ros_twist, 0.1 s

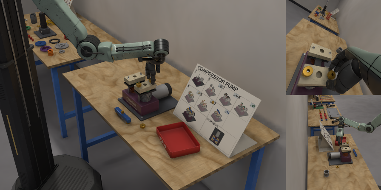R 567 211 190, 0 -1 -100, -46 89 -1, 35, tips 19 29 149, 31 82 150, 8 83 149, -13 49 79. Base. Camera 1029 -1315 1103, -27 80 -54, 95 31 -1

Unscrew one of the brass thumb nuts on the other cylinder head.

twist: {linear: {x: 0.008, y: -0.006, z: -0.004}, angular: {x: -0.07, y: -0.07, z: -1.68}}
gripper: {position: 0.034}
thumb: {thumb_x: 0.000, thumb_y: 0.000, thumb_z: 0.000}
index: {index_x: 0.000, index_y: 0.000, index_z: 0.000}
middle: {middle_x: 0.000, middle_y: 0.000, middle_z: 0.000}
ring: {ring_x: 0.000, ring_y: 0.000, ring_z: 0.000}
cmd_vel: {linear: {x: 0.000, y: 0.000}, angular: {z: 0.00}}
